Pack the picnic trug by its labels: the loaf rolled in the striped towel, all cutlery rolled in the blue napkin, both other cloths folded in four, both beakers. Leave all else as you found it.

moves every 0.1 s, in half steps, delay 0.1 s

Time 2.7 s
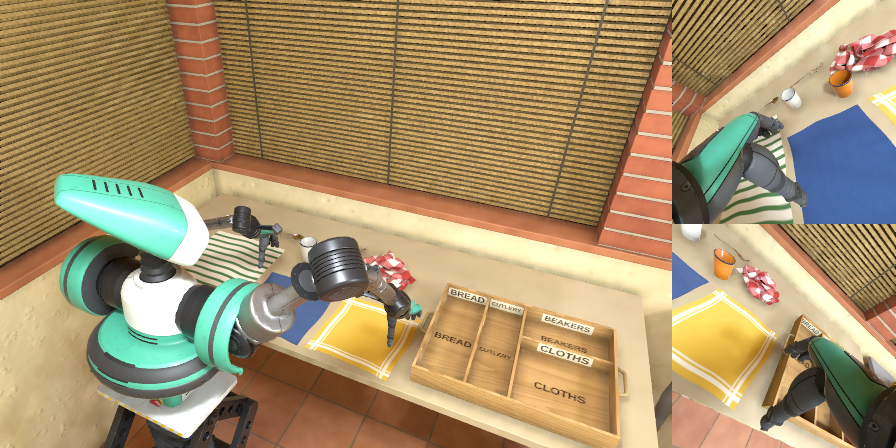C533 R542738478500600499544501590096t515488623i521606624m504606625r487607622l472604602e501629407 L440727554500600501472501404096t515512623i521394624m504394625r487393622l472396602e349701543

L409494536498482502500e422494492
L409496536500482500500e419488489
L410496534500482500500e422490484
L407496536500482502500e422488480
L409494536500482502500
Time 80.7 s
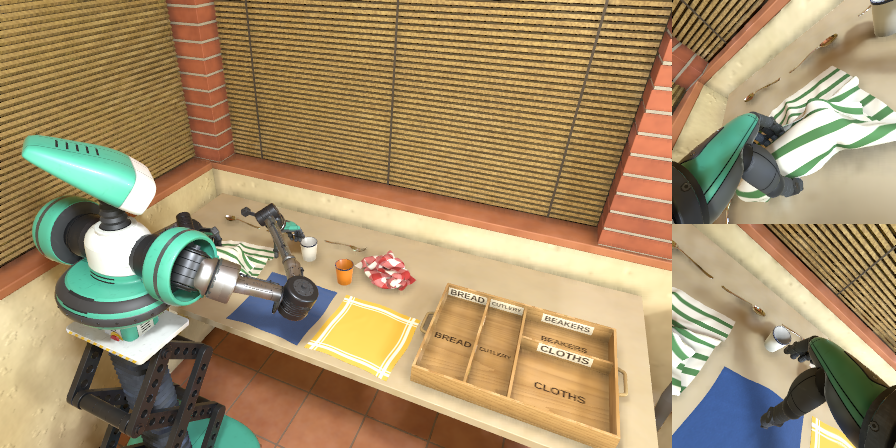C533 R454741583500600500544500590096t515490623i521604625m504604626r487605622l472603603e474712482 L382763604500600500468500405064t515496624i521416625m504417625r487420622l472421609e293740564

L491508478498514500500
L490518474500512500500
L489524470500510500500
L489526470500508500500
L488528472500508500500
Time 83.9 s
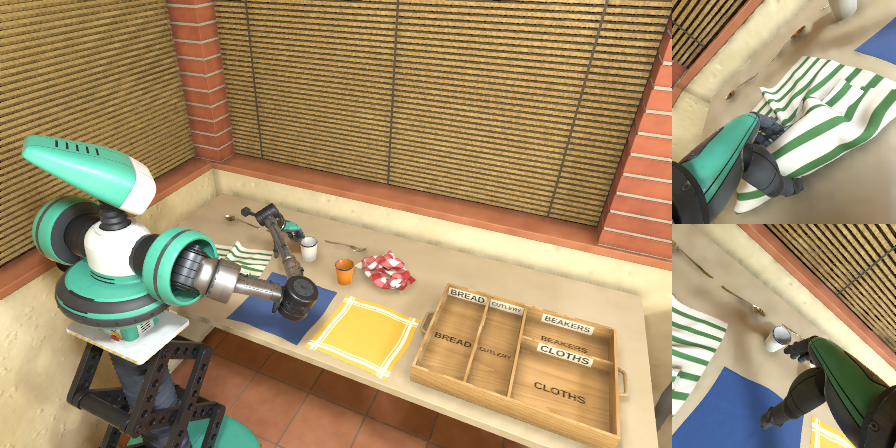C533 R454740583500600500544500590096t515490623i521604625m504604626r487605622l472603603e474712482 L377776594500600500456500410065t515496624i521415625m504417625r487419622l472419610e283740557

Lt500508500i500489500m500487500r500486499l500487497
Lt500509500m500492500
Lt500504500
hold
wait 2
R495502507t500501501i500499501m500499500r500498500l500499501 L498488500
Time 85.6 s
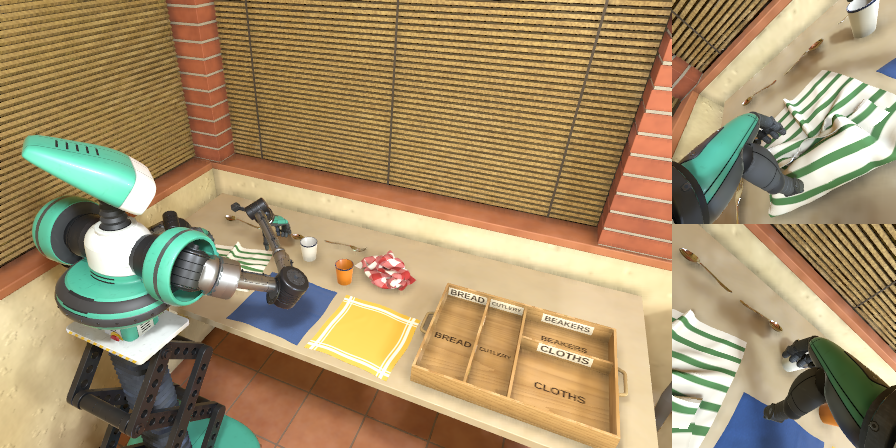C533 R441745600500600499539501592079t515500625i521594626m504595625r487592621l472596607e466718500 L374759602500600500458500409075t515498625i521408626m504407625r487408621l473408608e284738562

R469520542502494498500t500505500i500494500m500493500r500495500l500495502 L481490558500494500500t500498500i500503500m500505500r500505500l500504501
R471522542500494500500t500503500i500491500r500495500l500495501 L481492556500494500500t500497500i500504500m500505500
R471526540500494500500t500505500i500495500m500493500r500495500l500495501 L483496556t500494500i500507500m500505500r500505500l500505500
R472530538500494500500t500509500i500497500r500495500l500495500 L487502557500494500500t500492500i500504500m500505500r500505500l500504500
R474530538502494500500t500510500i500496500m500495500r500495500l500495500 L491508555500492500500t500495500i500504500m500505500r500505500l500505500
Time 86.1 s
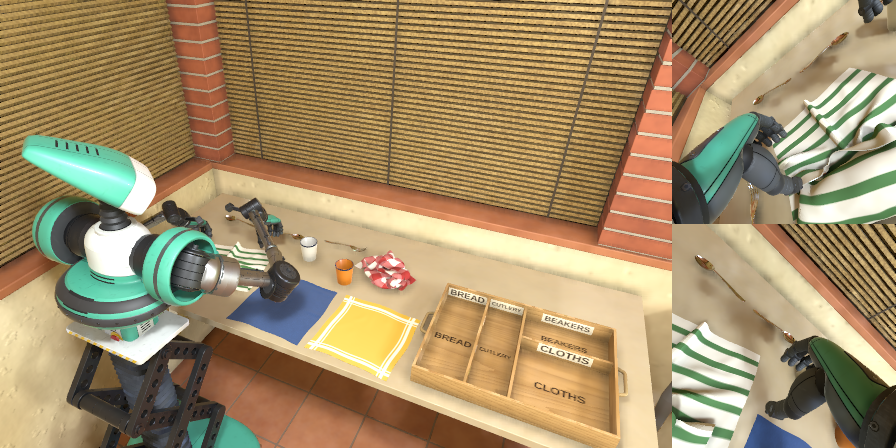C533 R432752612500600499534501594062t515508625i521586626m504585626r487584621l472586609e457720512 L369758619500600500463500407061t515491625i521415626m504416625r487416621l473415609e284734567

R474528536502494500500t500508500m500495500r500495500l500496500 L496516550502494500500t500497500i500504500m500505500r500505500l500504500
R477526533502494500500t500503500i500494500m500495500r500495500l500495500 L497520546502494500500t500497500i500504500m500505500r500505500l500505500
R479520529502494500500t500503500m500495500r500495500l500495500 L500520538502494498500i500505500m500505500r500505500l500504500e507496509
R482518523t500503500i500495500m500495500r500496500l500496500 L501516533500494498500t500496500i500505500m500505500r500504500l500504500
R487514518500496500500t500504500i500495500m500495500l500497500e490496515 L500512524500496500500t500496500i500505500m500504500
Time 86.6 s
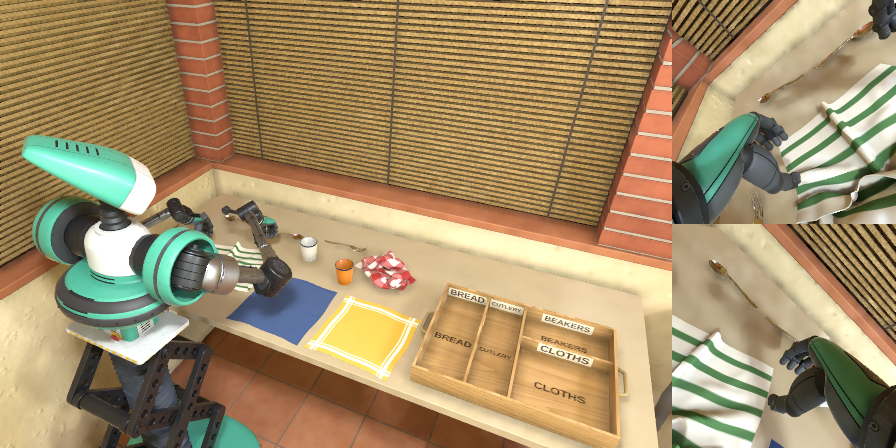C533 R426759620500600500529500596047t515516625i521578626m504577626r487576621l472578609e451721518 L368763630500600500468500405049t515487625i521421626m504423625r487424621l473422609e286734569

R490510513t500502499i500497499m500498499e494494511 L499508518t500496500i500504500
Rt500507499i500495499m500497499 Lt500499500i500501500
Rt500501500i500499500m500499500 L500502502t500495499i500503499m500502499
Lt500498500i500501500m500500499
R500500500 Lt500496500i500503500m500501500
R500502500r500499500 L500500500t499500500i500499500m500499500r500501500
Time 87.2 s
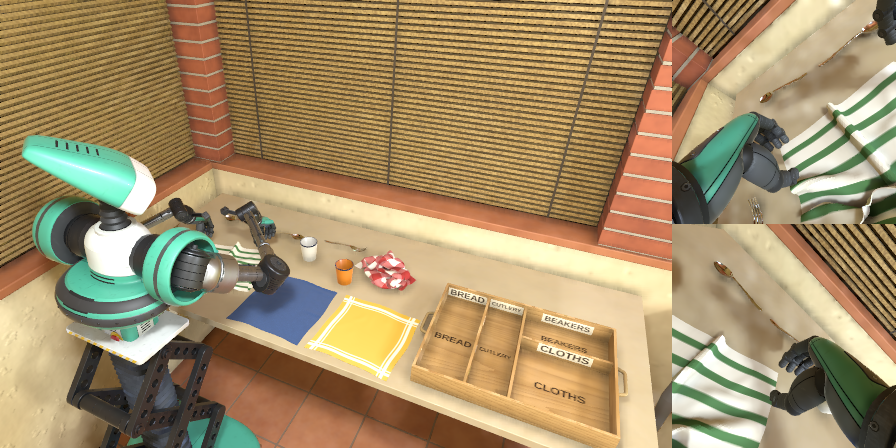C533 R425760622500600500528500596038t515520624i521574625m504574625r487575622l472577609e450721519 L368764633500600500469500405040t515481624i521426625m504427625r487425621l473423609e287733570

R500508502 L499504506500498500500i501500500m500500501
R501514506500498500500t500501500i500499500r500499500l500499500 L498510510t499500500l500501500
R500522510500496500500 L499514516t500499500i500501500
R500526512500494500500r500499500 L499518518500498500500r500501500l500501500
R500530510m500499500 L499518520m500501500
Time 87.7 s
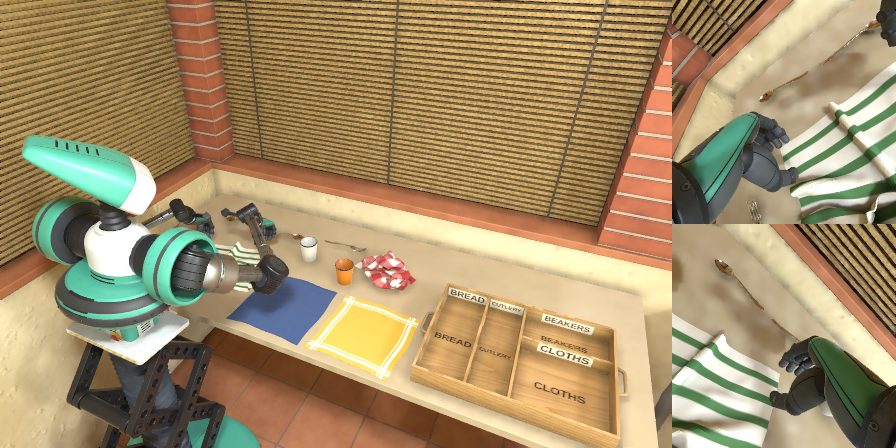C533 R425763623500600500526500596038t515520625i521574626m504574625r487574622l472576609e449721520 L368766635500600500470500405039t515480624i522426625m504426626r487426621l473424609e288734570

R500530510500496500500 L497520518
R501530508500496500500 L498520514
R499530504 L499524508
R500530502 L499526504500498500500
R500530500 L500526500
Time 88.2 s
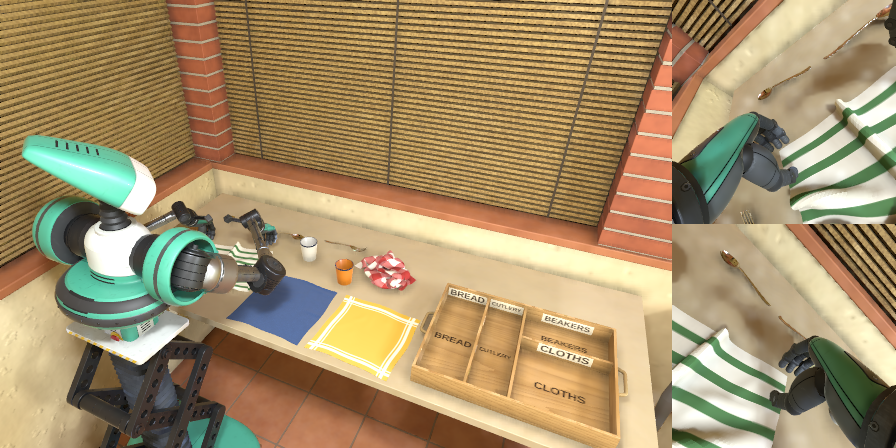C533 R425772626500600499523501597038t515521625i521573626m504573625r487574621l472576609e446723521 L368773639500600500471500404038t515480624i521427625m504427626r487426621l473424609e289735569

R500524500 L500520500
R500518498 L500516500
R500510500 L500508500
hold
hold
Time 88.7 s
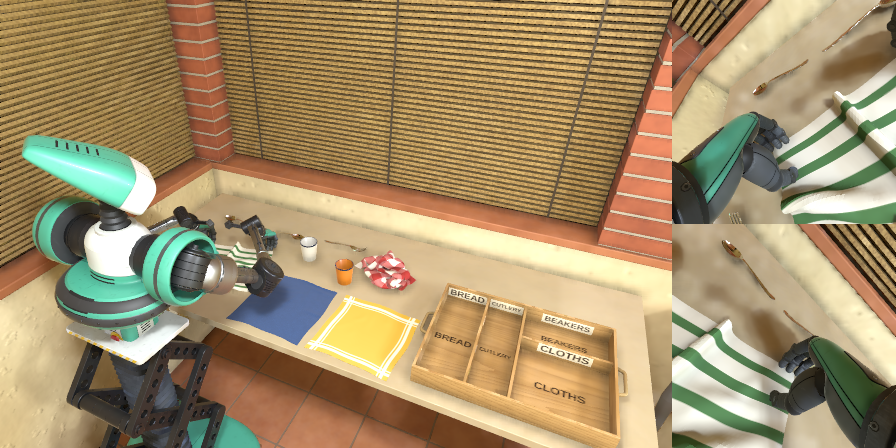C533 R425777626500600499523501597038t515521625i521573626m504573625r487574621l472576609e445724520 L368777639500600500471500404038t515480624i521427625m504427626r487426621l473424609e290735569

hold
R500500498 L500502500
R500504498 L500506500
R500508500 L500508500
R500508500 L500508500
R500508500 L498510498
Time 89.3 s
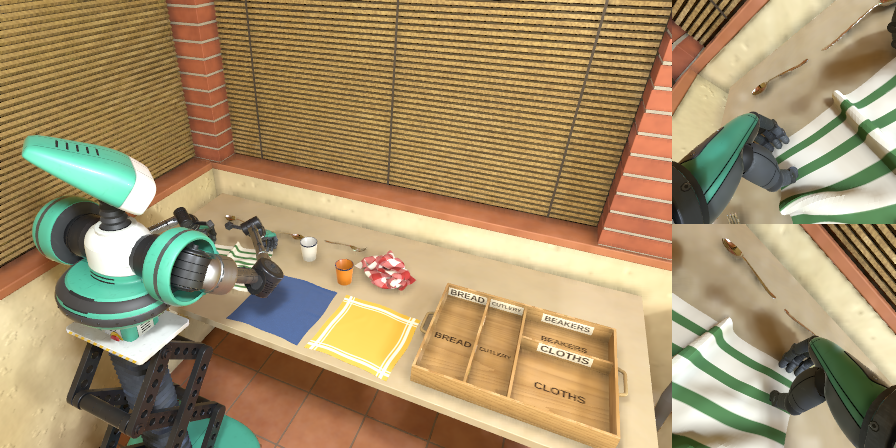C533 R425778626500600500523500597037t515520625i521573625m504573625r487574621l472576609e445725520 L368778639500600500471500404037t515480624i521427625m504428625r487426621l473424609e290736568

R500510500 L498510498m500499500
hold
L500510500
Rt500505500i500495500m500495500r500495500l500495500 L500512500t500495500i500505500m500504500r500504500l500505500
hold
Ri500495500m500495500r500495500l500495500 L500510500m500504500r500504500l500505500
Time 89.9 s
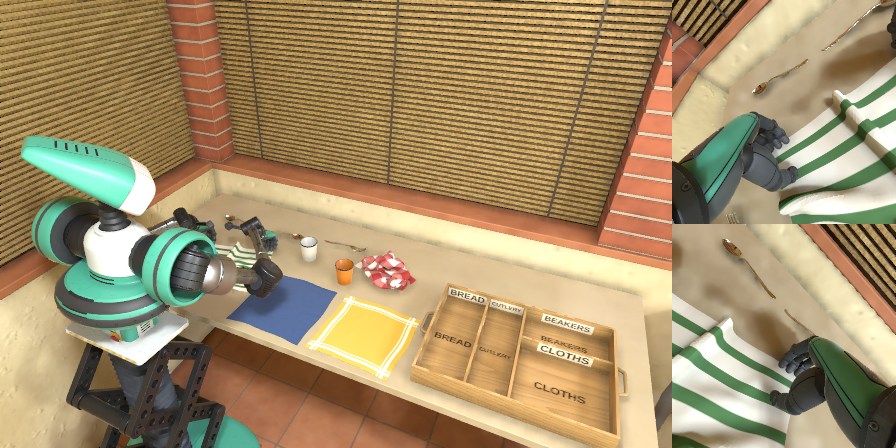C533 R425778626500600500523500597032t515523625i521570626m504569625r487570622l472572609e445725521 L368778639500600500471500404033t514478624i521430625m504430625r487429621l472428609e290736568

R502512500t500505500i500494500m500495500r500495500l500495500 Lt501495500i500505500m500504500r500504500l500505500
Rt501506500m500495500r500495500l500495500 Lt501495500m500504500r500504500l500505500
Ri500494500m500495500r500495500l500495500 Li500505500m500504500r500504500l500505500
R502510500t501507500i500494500m500495500r500495500l500494500 Lt500495500i500505500m500504500r500504500l500505500
R502510500t500507500i500494500m500495500r500495500l500494500 Lt500495500i500505500m500504500r500504500l500505500
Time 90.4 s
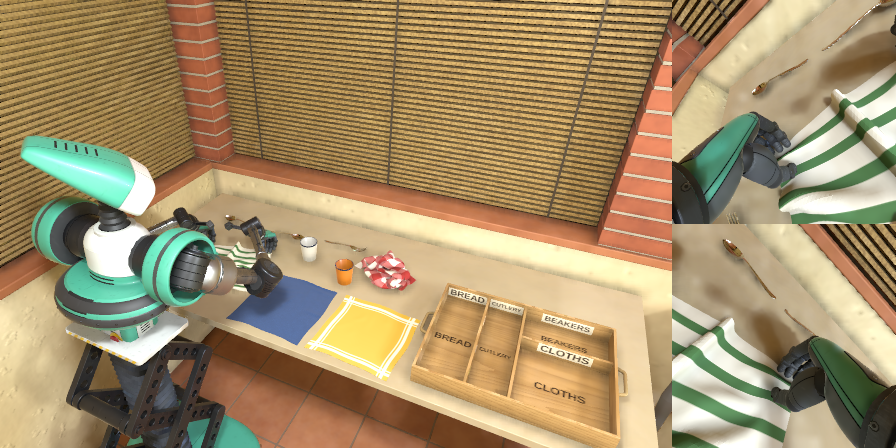C533 R425778626500600500523500597020t515527625i521563626m504562625r487563622l472565609e445725521 L368778639500600500471500404023t515473625i521436625m504435625r487435621l472435609e290736568

Rt500507499i500494499m500495500r500495500l501494500 Lt500494500i500505500m500504501r500504500l500505500
Rt500507499i500494499m500495500r500495500l501494500 Lt500494500i500505500m500504501r500504500l500505500
Rt500507499i500495500m500495500r500495500l500494500 Lt501494500i500505500m500505500r500504500l500505500
R502510500i500496500m500495500r500495500l500495500 Lt501494500i500505500m500505500r500504500l500505500
Rt500505500i500496500m500495500r500495500l500494500 L498510500t501493500i500506500m500505500r500504500l500505500
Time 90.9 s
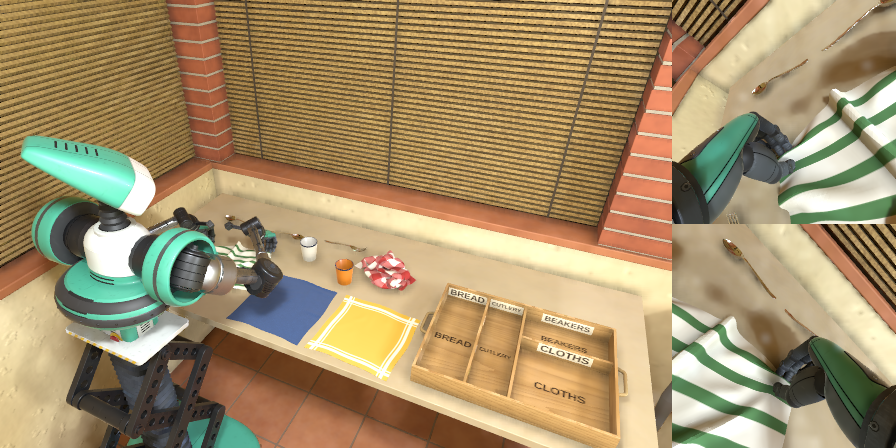C533 R425778626500600500523500597005t515535624i521555625m504555625r487556622l472556609e445725521 L368778639500600500471500404010t515467625i521442626m504442625r487441621l472442609e290736568

Rt500505500i500495500m500495500r500495500l500494500 Lt500493499i500506500m500505500r500505500l501505500
R502512500t500505500m500495500r500495500 Lt500493499i500506499m500505500r500505500l501505500
R502512500t500507500i500495499m500495500r500495500 Lt500493500i500506499m500505500r500505500l500505500
Rt501507498i500497499m500498499 Lt500495500i500506499m500505500r500505500
R502512498t501512496i500494498m500497498 Lt500497499i500504499m500503500r500505500l500502500
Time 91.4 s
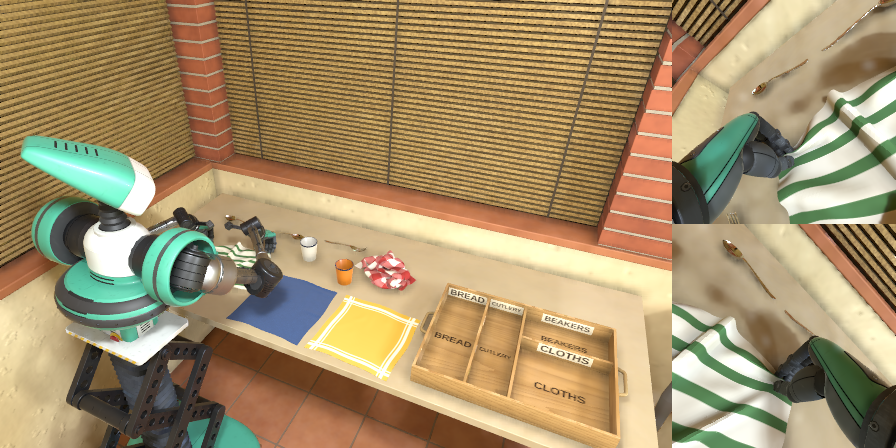C533 R425778626500600500523500597000t515536626i521551626m504550626r487548622l472549609e445725521 L368777639500600500471500404000t515462626i521448626m504449626r487448622l472450609e290736568

Rt501513496i499493498m500496498 Lt501491497i499505498m500503499r500504500
Lt501488496i499507498m500503498
R502510500
hold
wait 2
R503502496 L498502498500502502500
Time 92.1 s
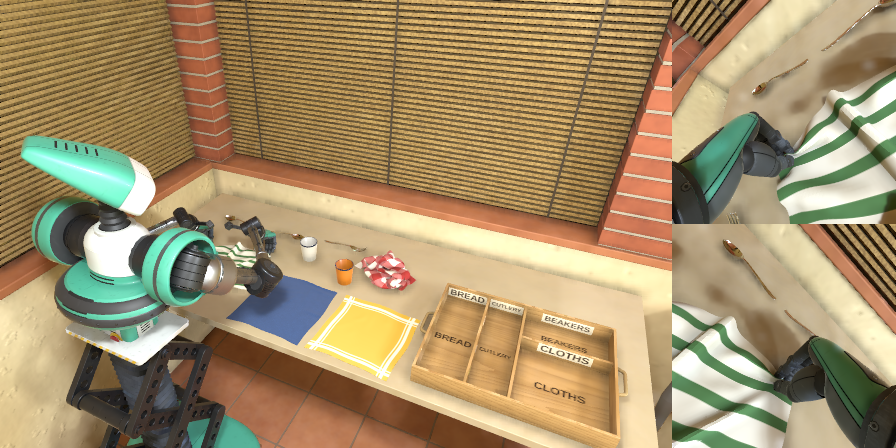C533 R425778626500600500523500597000t515537626i521550626m503549626r487547622l472549609e445725521 L368778639500600500471500404000t515462625i521449626m504450625r487453622l472451609e290736568

R503490492500502498500 L497492495
R506474489502504498500 L497478493502504500500
R504458485504506499500 L495462491504504499500
R503452480504506499500 L494454489504504499500
R501450478502508498500 L494452487502504498500
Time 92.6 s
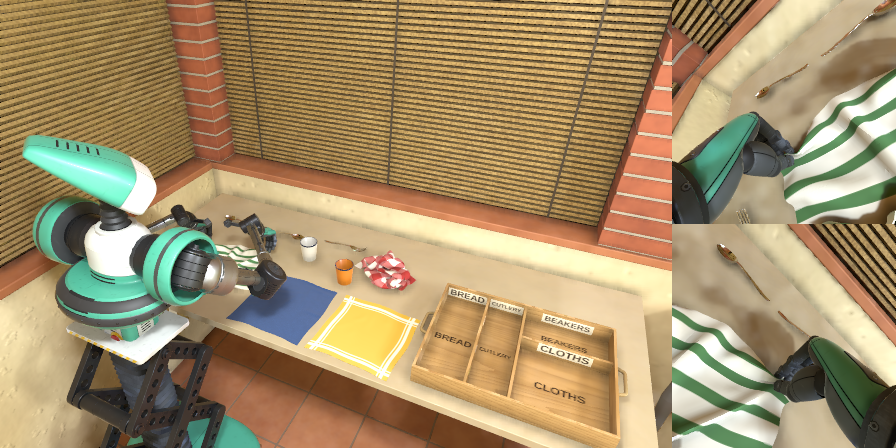C533 R426771623501600502526498596000t514537626i521550626m503548625r487547622l472549609e448725517 L367771637500600502468502405000t515461625i521448626m504451625r487453622l472451609e287734568

R500452474502508498500 L492452485502506498500
R497458467502506498500 L492452485504506499500
R494464459504506499500 L491454480506506499500
R491468454504506499500 L490456476506506499500
R489470454502504498500e520498473 L488458476504506499500
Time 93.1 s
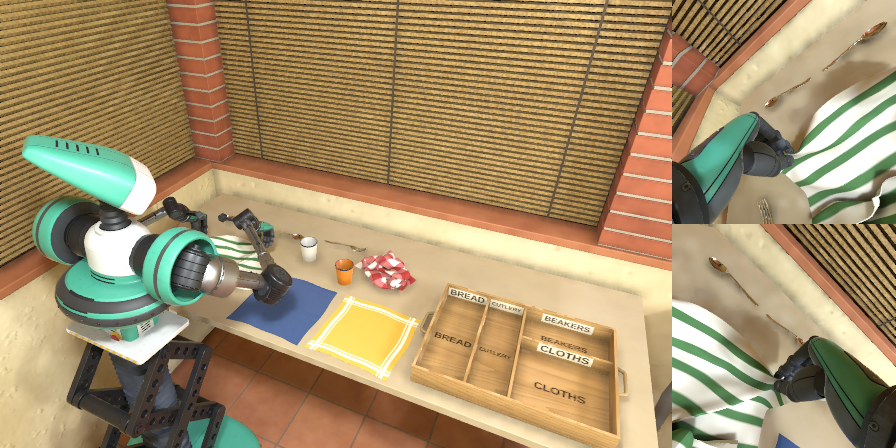C533 R425761615502600505532494595000t514537626i521550626m503548625r487547622l472549609e452725513 L365760633502600506464506407000t515461625i521448626m504451625r487453622l472451609e283732568

R489470454502504498500e520496475 L486460473505506497500
R489470454502506498500 L485466469507506497500
R487472451504506499500 L483474465511506496500
R488474449506506499500 L480480462513506494500
R486478447507506497500 L476488458513504494500
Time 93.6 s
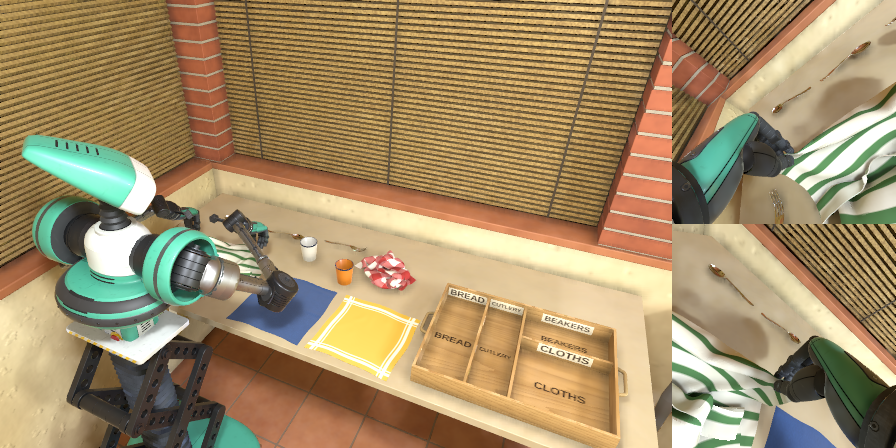C533 R422753602504599509536490593000t514537626i521550626m503548625r487547622l472549609e457725505 L361751626506599514459515410000t515461625i521448626m504451625r487453622l472451609e274730565

R484484447511508494500 L477496456513504494500e444480467
R482490447513508492500 L478502458513504494500
R484496449515508492500 L481508465515502492500
R483502453515506492500 L483514467515502492500
R482512459515504492500e505506466 L483520469515500492500
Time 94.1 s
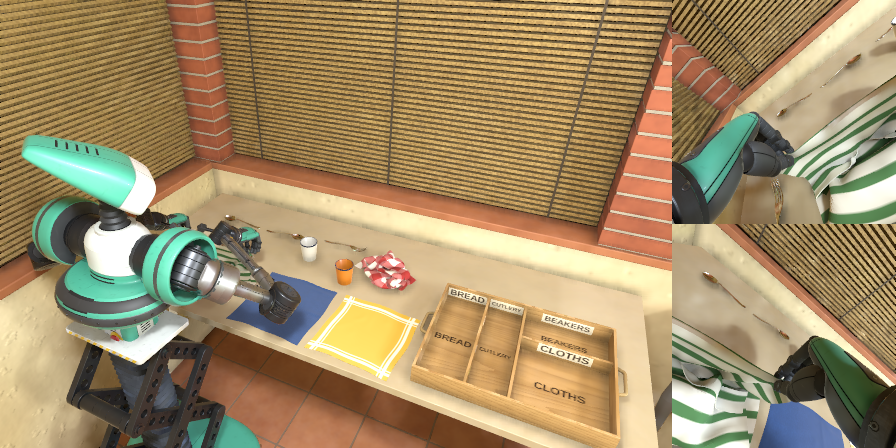C533 R418750588511597522542475587000t514537626i521550626m503548625r487547622l472549609e460728494 L356751615513595527458530414000t515461625i522448626m504451625r487453622l472451609e259725554

R484518463516502490500 L485524469515500492500
R485522465516500490500 L484524471515500492500
R483526465516500490500 L485524469515500494500
R483528465518500491500 L483524469517500495500
R483528465518500491500 L483524469515500492500e480496446
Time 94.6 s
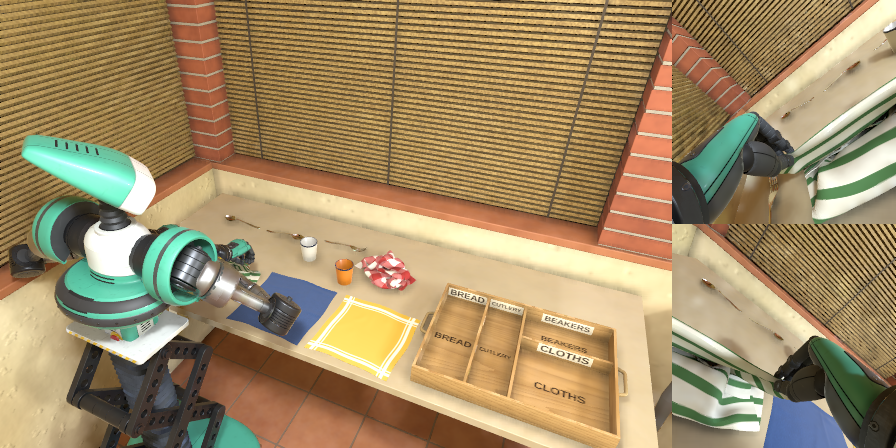C533 R414754580518592535540460582000t514537626i521550626m503548625r487547622l472549609e460730487 L353756608519590539460543419000t515461625i522448626m504451625r487453622l472451609e253723544

R484526463516500490500 L483524467513500492500e482496445
R482526463515500492500 L481524467513500494500e487496441
R480528460513500494500 L480524462511500496500e489494440
R481530456511498494500 L480526460511500496500e492494438
R479530454509500495500 L480526460509498497500e493494440
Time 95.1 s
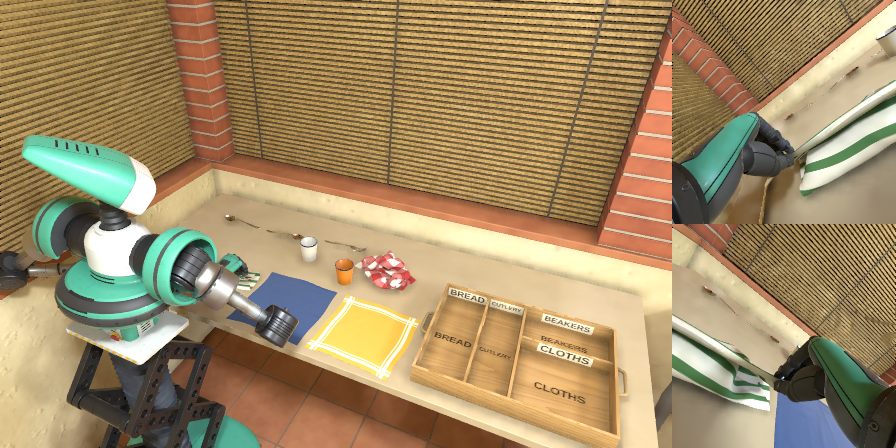C533 R410761570524584548537447576000t514537626i521550626m503548625r487547622l472549609e459733478 L348762599524584549463555425000t515461625i522448626m504451625r487453622l472451609e248722529

R479530456509500495500 L480528460507498497500
R480528460 L481528465502500498500
R484528463 L483526469
R485526469498500502500 L484522473
R488522474 L487520478498500502500
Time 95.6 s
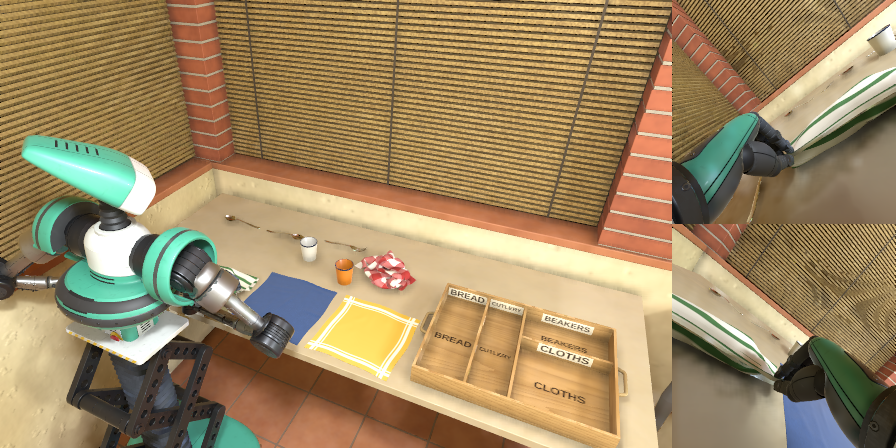C533 R404769559526582552536442573000t514537626i521550626m503548625r487547622l472549609e456735470 L343769589525581552464558427000t515461625i522448626m504451625r487453622l472451609e247719513

R491516480 L490516484
R494512485498500500500 L494510489
L495506493
R500502498 L498502498
hold
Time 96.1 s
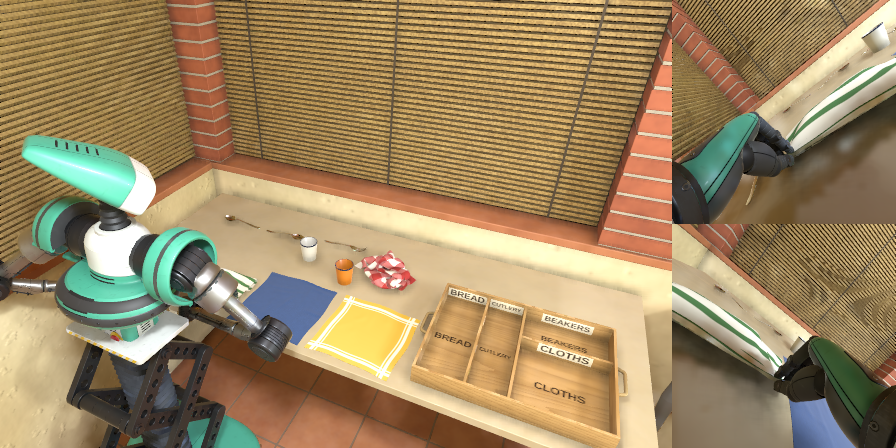C533 R403771556525582551536443574000t514537626i521550626m503548625r487547622l472549609e455736468 L342772586525582551463557426000t515461625i522448626m504451625r487453622l472451609e247718511

hold
R499502496e503498505 L496500497
R495504491 L495502493
R494504489 L496504489
R492504487 L494504485
R490506486 L495506483
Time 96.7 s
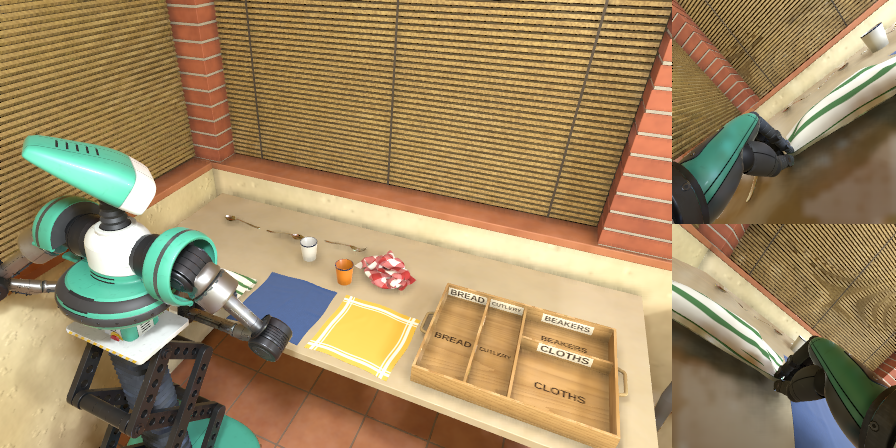C533 R402772554526582551536443574000t514537626i521550626m503548625r487547622l472549609e455736468 L341772584525582551463557426000t515461625i522448626m504451625r487453622l472451609e247717509

R490506486 L494506485e497492493
R492504489 L496504489500498498500e496494497
R493502493 L495502491e496494497
L499502496500500500500e498498498
L500500498
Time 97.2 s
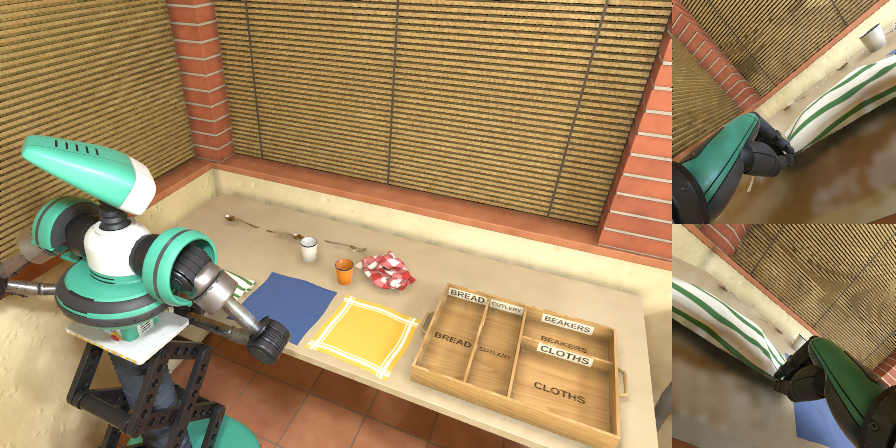C533 R400773552526582551536443574000t514537626i521550626m503548625r487547622l472549609e454737467 L340773581525582552465557426000t515461625i522448626m504451625r487453622l472451609e246716508

R500500500
hold
Rt501512496
R500498498t501509497i500497499m501500499r500503500l500502500 L498498500t500492497i499504498m500499499r500498500l500497500
R500496498t501507498i500499499m501502499r500504500l500504500 Lt500495498i499502499m500498500r500496500l499495500
R500496498t501499499i500508500m500510500r500508500l499510500 L498496500t500504499i500494499m500491500r500490500l499486501
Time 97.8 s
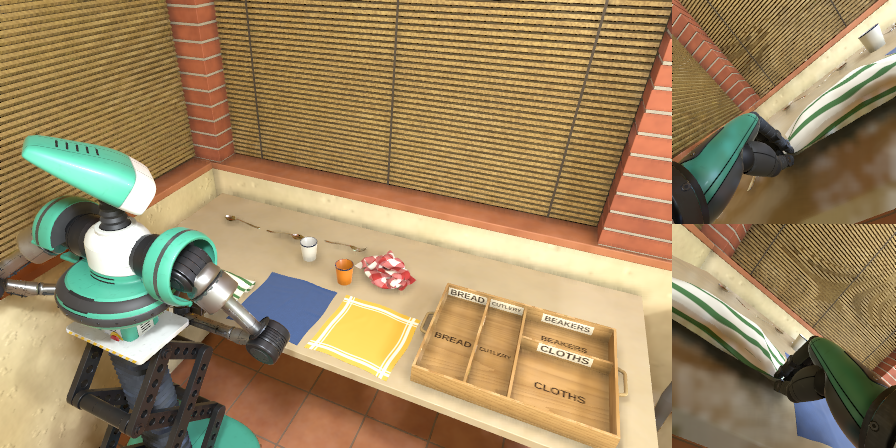C533 R400773551526582551536443574000t514537625i521550626m504549625r487548622l472550609e454737467 L340773581525582552464557426000t515461625i521447626m504450625r487452621l472450609e246715508

R500496498t501504499i500504500m500505500r500505500l500505500 L498496500t500500499i500499499m501496500r500494500l500495500
Rt500497499i500509499m500508501r500508500l501506500 L498496500t500506500i500493499m501493501r500491500l502494499
R502496498t500499499i500504499m500502500r500504500 L498496500t500503500i500497500m500497500r500496500l501498499
R502496498t500493500i500507500m500507500r500508500l500507500 L498496500t500508500i500492500m500492500r500492500l500493500
R503496496t500497500i500502500m500502500r500503500l500504500 L496498499t500502500i500498500m500498500r500498500l500497500
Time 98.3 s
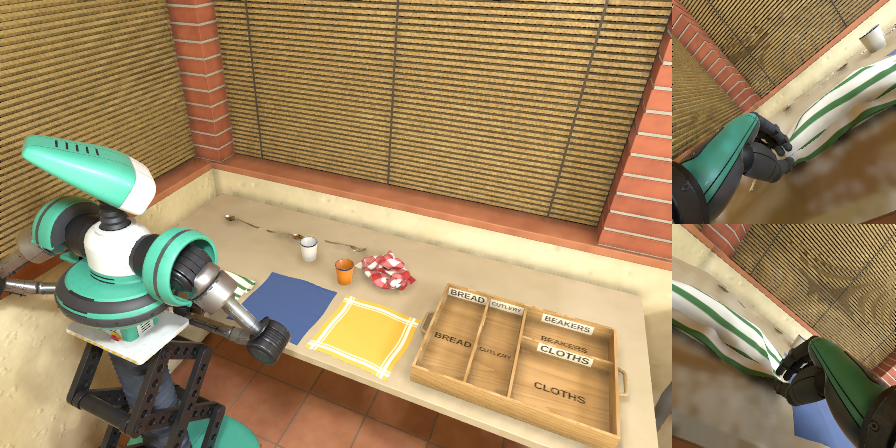C533 R400772551525582551536443574008t515536624i521559625m504559625r487559622l473560609e454736467 L339772581525582552464557426011t515466624i521441625m504440625r487440621l472439609e246714508

R509496493t500492500i500506500m500507500r500508500l500507500 L488496502t500506500i500493500m500493500r500493500l500493500
R516494488502500502500t500497500i500502500m500502500r500503500l500503500 L479494507t500502500i500498500m500498500r500498500l500497500
R525492484t500493500i500507500m500507500r500507500l500508500 L472492512t500508500i500493500m500492500r500492500l500492500
R533490481t500497500i500502500m500503500r500502500l500503500 L467490515t500503500i500498500m500498500r500498500l500498500
R536486490498500502500t500493500i500507500m500507500r500507500l500507500 L468486521498500502500t500507500i500493500m500494500r500493500l500493500
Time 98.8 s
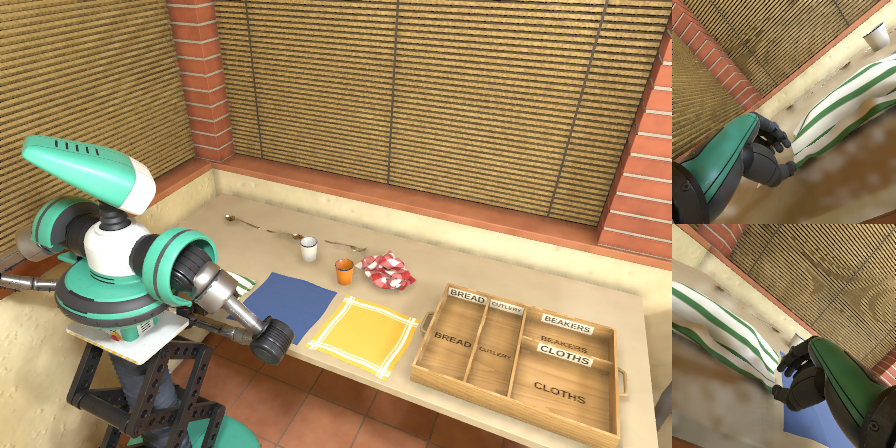C533 R404771548525582552536443574022t515528624i521566625m504566625r487566622l472568610e457733464 L334771582525582551464557426024t515473624i521434625m504433625r487433621l472431609e243710509

R534482503495500503500t500498500i500502500m500502500r500502500l500502500 L475482530495500503500t500502500i500498500m500498500r500498500l500498500e484470526
R528478525493500503500t500493500i500507500m500507500r500507500l500507500 L489478541493500503500t500507500i500493500m500493500r500493500l500493500e487480544
R524474540491500505500t500497500i500502500m500502500r500502500l500502500 L501476547491498505500t500502500i500498500m500498500r500498500l500498500
R517474547489500504500t500492500i500507500m500507500r500507500l500507500 L508474552489498506500t500507500i500493500m500493500r500494500l500493500
R509474546489500504500t500498500i500502500m500502500r500502500l500502500e506502537 L512476553489500506500t500502500i500498500m500498500r500499500l500498500
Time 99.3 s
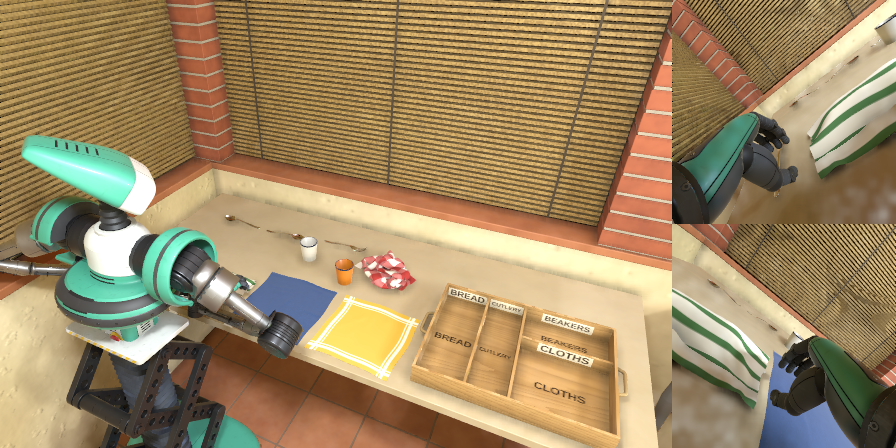C533 R412766553522586547538448577036t515521624i521572625m504572625r487573622l472575610e463727463 L331766592523586546463552423037t515479624i521427625m504427625r487426622l472425609e239703517

R497476546487500506500t500493500i500507500m500507500r500507500l500507500e499510546 L514476553487500506500t500507500i500493500m500493500r500493500l500493500e498484579
R485476544485500508500t500498500i500502500m500502500r500502500l500502500 L512476551485500508500t501502500i500498500m500499500r500498500l500499500e503484573
R475476545484500510500t500493500i500507500m500507500r500507500l500507500 L515472549482500509500t501506500i500495500m500495500r500494500l500495500e503482569
R471478544484500510500t500498500i500502500m500502500r500502500l500501499 L515470547482500509500t500502500i500499500m500499500r500498500l500499500e507480568
R468480546483500507500t500493500i500507500m500507500r500507500l500506499 L515470547483500507500t500504500i500496500m500496500r500496500l500496500e513476569
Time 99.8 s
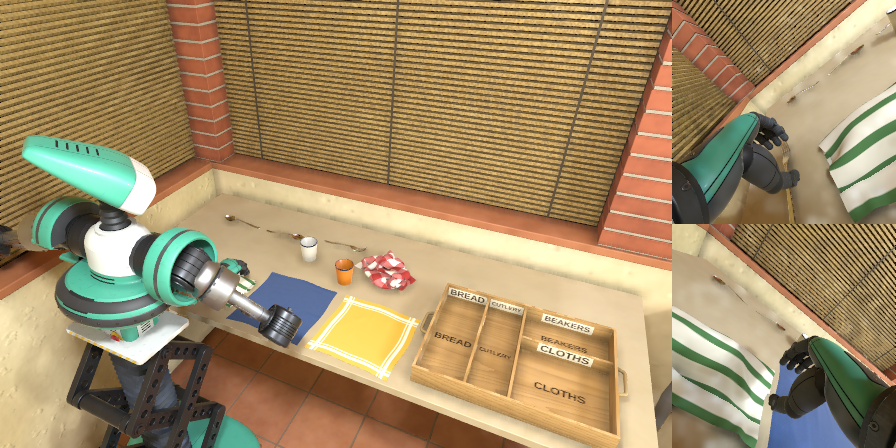C533 R408760565515593534541463583052t515513624i521580625m504581625r487581622l472583610e460732478 L334759606516593533459537416051t515486624i521420625m504420625r487419622l472417609e240698541

R467480545483500507500t500498500i500502500m500501500r500501500l500501500 L515472547483500507500t500502500i500498500m500498500r500499500l500498500e517472570
R467480543482500509500t500493500i500506500m500506500r500506500l500507500 L517472547482500509500t500504500i500497500m500496500r500497500l500497500
R467478543484500510500t501498500i500501500m500501500r500502500l501501500 L517470547482500509500t500502500m500498500
R465482543485500508500t501493500i500506500m500507500r500507500l501505499 L515468545485500508500t500503500i500497500m500497500r500497500l501498500
R461486540485500508500t500498500i500502500m500502500r500502500l501500500 L516464541487502508500l501498500
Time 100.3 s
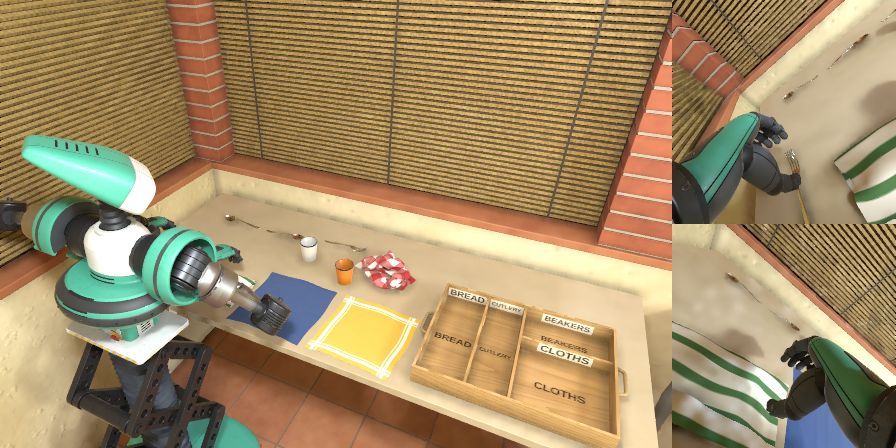C533 R399756575509597520543478588062t515508624i521585625m504585625r487586622l473588610e452736492 L338753617509598519457521412058t515489624i521417625m504417625r487416622l472414609e244689557

R458492536487500508500t500493500i500507500m500507500r500506500l499507497 L516462537487508506500t500503500i500497500m500498500r500498500l500498500
R456496534489500506500t500498500i500502500m500502500r500501500l499503499 L517458535489510506500m500498500r500498500l500498500
R453498531491500505500t500493500i500507500m500507500r500507500l499507497 L517456533491512507500t500502500i500498500m500498500r500498500l500498500
R453500531491500505500t500498500i500502500m500502500r500502500l500504499e458498548 L517454531491512505500t500502500i500498500m500498500r500498500
R455502529491500507500t500493500i500507500m500507500r500507500l500507497 L515456531491510505500t500502500m500498500r500498500l500499500
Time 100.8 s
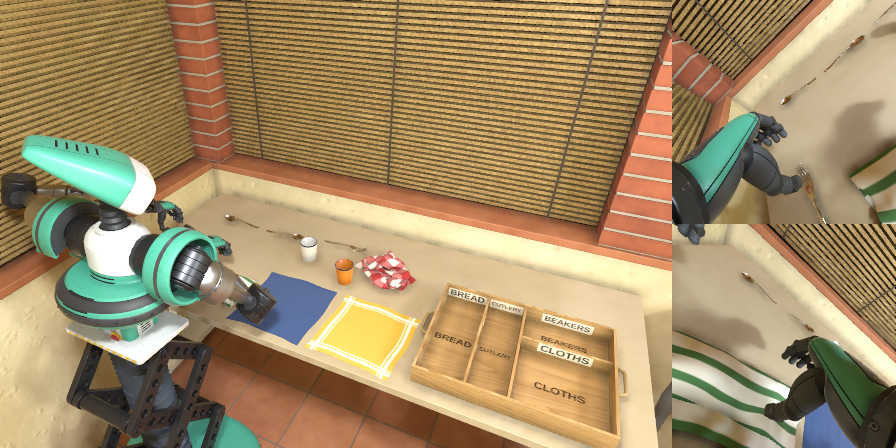C533 R386755585503600508544491589079t515500624i521594625m504594625r487594622l472593608e438738509 L342742627504600508448508415065t515493624i521413625m504413625r487413622l473411609e252670570

R459502528491500505500t500498500i500502500m500502500r500503500l500504498 L514460528491510505500t500502500i500498500m500498500r500498500l500498499
R464500523491500505500t500495500i500505500m500505500r500506500l500505498 L514464525491508503500t500502500
R471500520493500503500r500503500 L511472518493508503500m500498500r500498500l500498499
R477500515495500503500t500497500i500503500m500503500r500503500l500503499 L508478513495506503500m500499500l500499500
R482500509m500502500 L506484511498504502500l500499500
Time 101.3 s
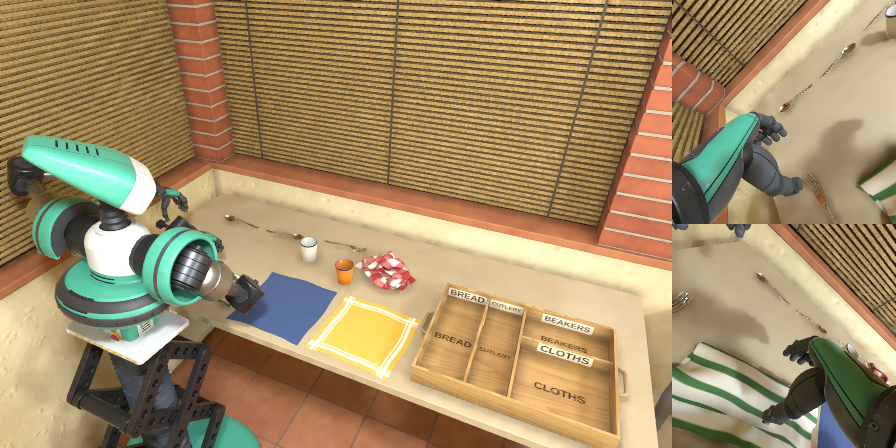C533 R378755590500600501544499590090t515494624i521600625m504599626r487600622l472600605e430737516 L345734632501600501442501419069t515495624i521411625m504411625r487411622l472409608e257662573

L503490507
hold
R500500500
hold
R500502500
R498516500
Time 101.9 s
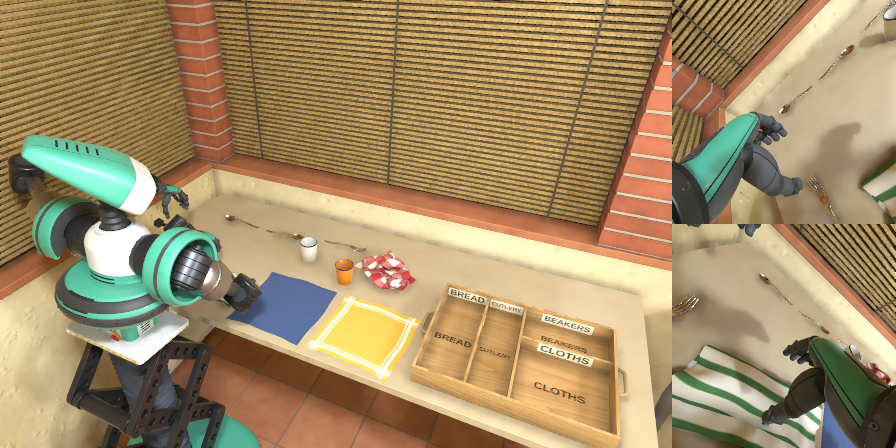C533 R376755591500600501544500590092t515493624i521600626m504600626r487601622l473599605e428737517 L345733633500600500441500419069t515495624i521411625m504411625r487410622l472408608e259660574

R496532499t500501500r500500499l500501500
R494540497i500499500m500499500
R492540497i499500500m500501500r500499500
R492540497498498500500i500499500m500499500
R494538499
